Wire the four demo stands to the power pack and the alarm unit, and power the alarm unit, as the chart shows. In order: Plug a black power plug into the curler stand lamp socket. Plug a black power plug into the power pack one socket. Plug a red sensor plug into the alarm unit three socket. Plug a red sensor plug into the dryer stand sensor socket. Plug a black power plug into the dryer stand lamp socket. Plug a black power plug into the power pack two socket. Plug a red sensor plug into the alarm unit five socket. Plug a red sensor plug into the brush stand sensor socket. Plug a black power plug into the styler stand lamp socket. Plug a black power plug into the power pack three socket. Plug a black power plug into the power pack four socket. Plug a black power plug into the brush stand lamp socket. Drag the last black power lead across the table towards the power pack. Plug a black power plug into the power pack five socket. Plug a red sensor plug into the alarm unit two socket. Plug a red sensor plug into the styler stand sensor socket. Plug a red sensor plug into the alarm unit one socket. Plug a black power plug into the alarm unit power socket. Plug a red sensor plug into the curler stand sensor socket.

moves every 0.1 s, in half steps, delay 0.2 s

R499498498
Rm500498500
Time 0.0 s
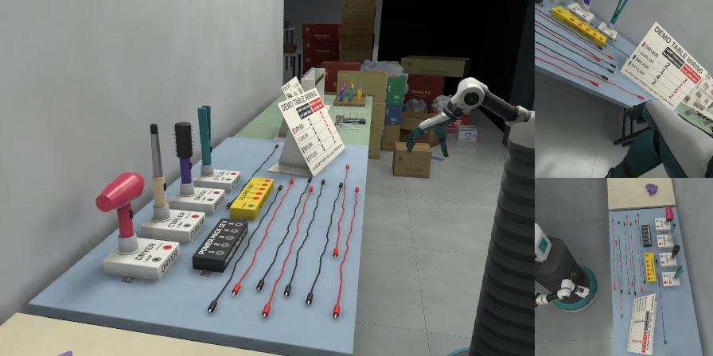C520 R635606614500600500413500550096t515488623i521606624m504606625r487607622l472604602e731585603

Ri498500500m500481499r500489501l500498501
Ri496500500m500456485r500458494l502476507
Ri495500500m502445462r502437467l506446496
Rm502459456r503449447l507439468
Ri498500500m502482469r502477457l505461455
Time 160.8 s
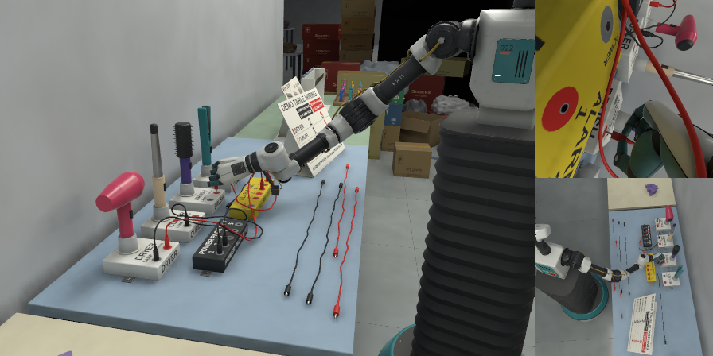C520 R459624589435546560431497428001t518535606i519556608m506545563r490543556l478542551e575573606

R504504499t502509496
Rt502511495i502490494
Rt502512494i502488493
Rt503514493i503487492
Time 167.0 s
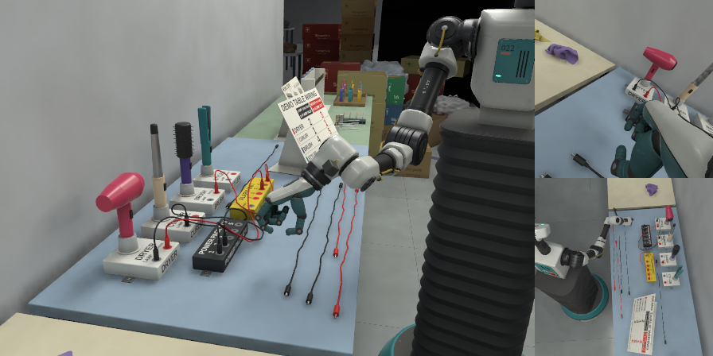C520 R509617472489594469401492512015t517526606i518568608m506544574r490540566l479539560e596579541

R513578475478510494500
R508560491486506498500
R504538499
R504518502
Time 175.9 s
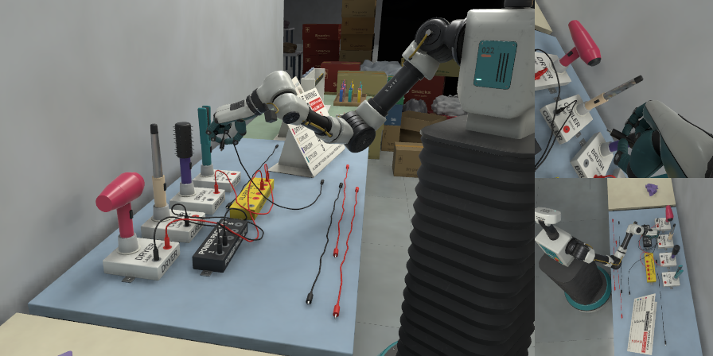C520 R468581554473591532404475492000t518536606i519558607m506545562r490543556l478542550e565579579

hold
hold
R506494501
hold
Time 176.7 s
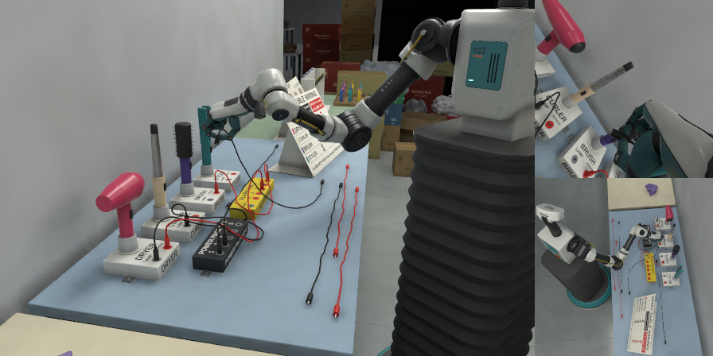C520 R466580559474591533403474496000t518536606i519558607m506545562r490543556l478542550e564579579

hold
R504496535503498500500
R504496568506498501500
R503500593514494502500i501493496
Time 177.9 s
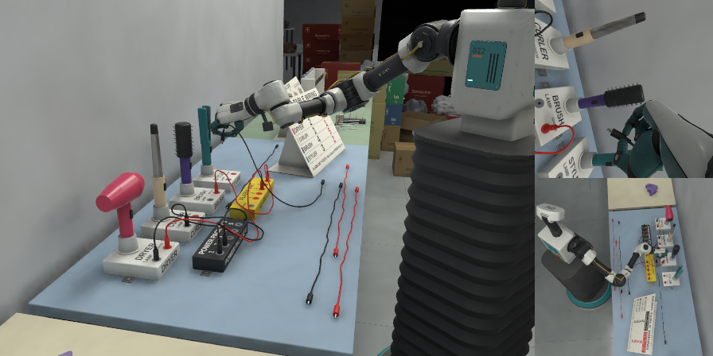C520 R467589599466574558406480471001t519536606i518557607m506545562r490543556l478542550e572554626

R504570568533484500500
R502582556531484501500t500506497
R504590545528484501500
R505586526524488499500t501508497i502491495
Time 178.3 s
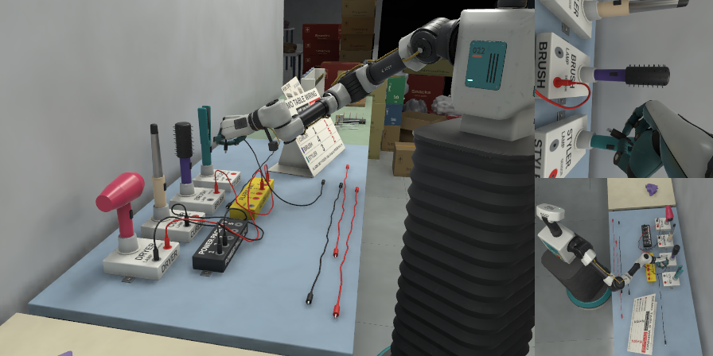C520 R467602615458559569411488456001t519536606i518557607m506545562r490543556l478542550e578557628

R503572510518490501500t501509496i502490494
R501554502511494502500t501508496i502491494
R502538499t500506498i501493496
R500516497t500505498
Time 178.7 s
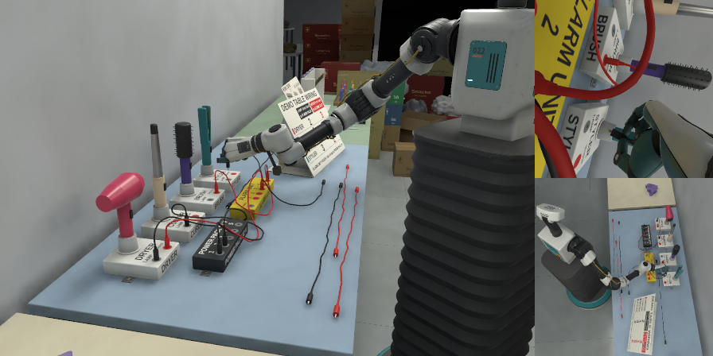C520 R467619620452547574415496448000t519536606i518557607m506545562r490543556l478542550e582570619

hold
hold
hold
hold
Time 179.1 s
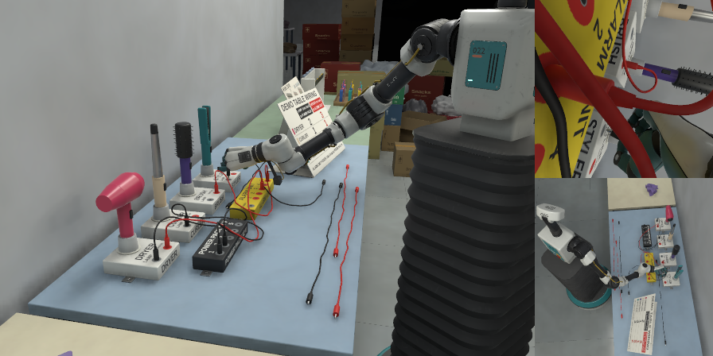C520 R467623620452547574415496447001t519536606i518557607m506545562r490543556l478542550e582572617

hold
R499494496
hold
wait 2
R502498499
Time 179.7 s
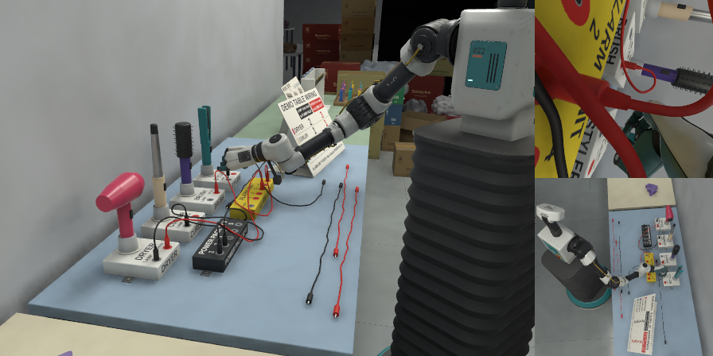C520 R467622620452547574415496447001t519536606i518557607m506545562r490543556l478542550e582572617

R502502499
R502506499
R502506499
R502506499
R502504499
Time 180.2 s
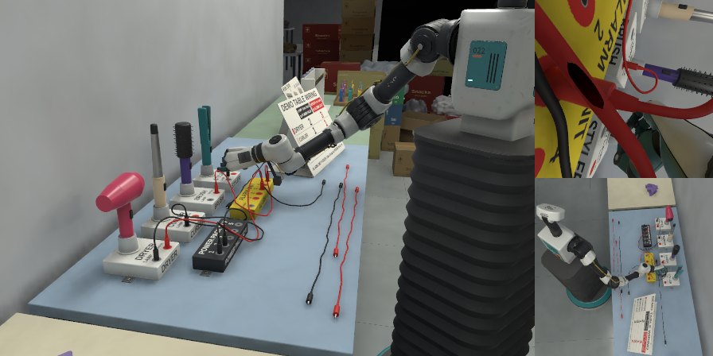C520 R467623620452546574415496447001t519536606i518557607m506545562r490543556l478542550e582572616

R502506499
Rt501508497i502491495
Rt502510495i502490493
Rt503512494i503488492
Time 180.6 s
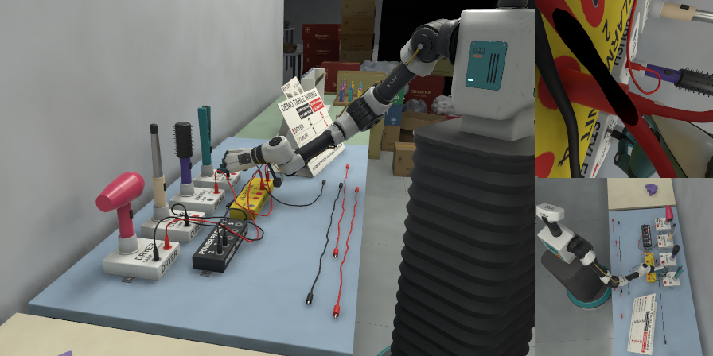C520 R466625620452546574415496447001t517536606i518557607m506545562r490543556l478542550e582573615

Rt503513493i503487491
R503500498t503515492i503486491
Ri503485490
Rt503516492
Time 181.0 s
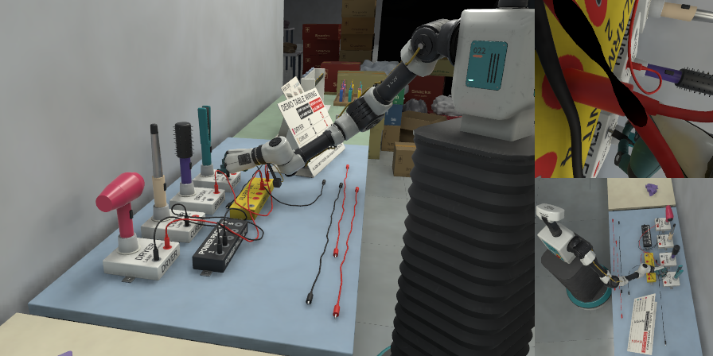C520 R466625620452546574415496447001t517536606i518557607m506545562r490543556l478542550e582573615

Ri503485490
R504502499
hold
R502496499
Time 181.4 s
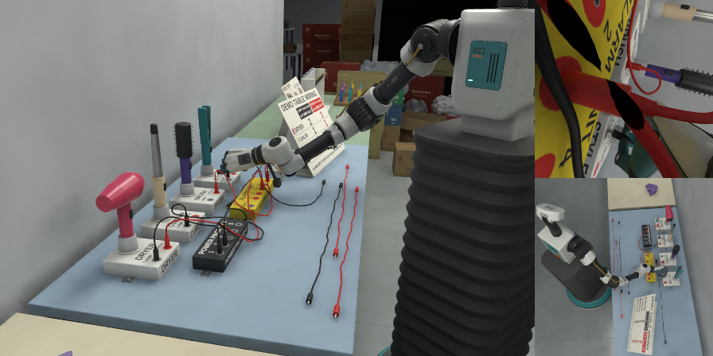C520 R466625620452546574415496447000t517536606i519558607m506545562r490543556l478542550e582573615

R502492499
R502488499t503514492i503486490
R502486499t502509495i502490493
R504488495t502506497i501493495
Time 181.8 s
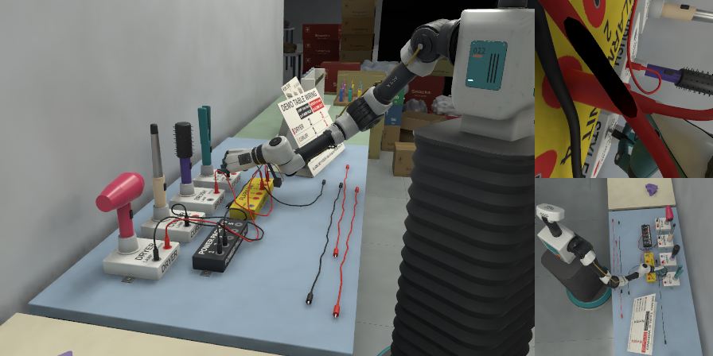C520 R467625620452547574415496447000t517536606i518558607m506545562r490543556l478542550e582572616

R506492495
R506496495
hold
hold
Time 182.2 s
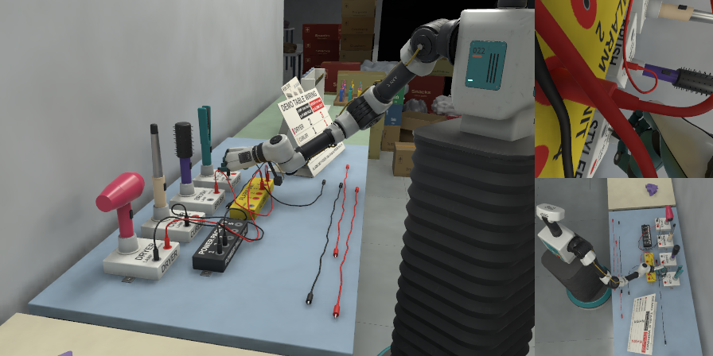C520 R467623620452547574415496447000t518536606i518558607m506545562r490543556l478542550e583572617

hold
hold
R496498505
R488500517
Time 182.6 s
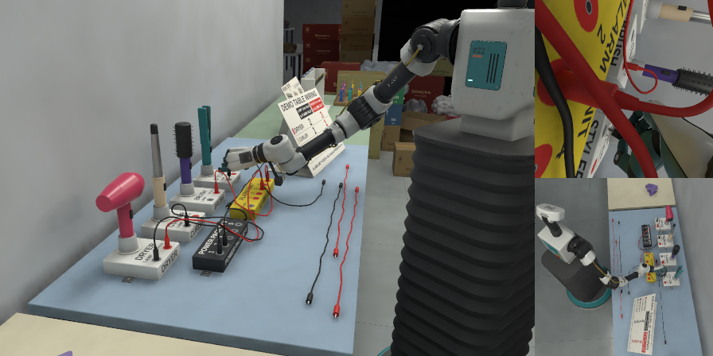C520 R468623620452547574415496447000t518536606i518558607m506545562r490543556l478542550e583572617

R484502522
R490502513
R498504501
R502506496
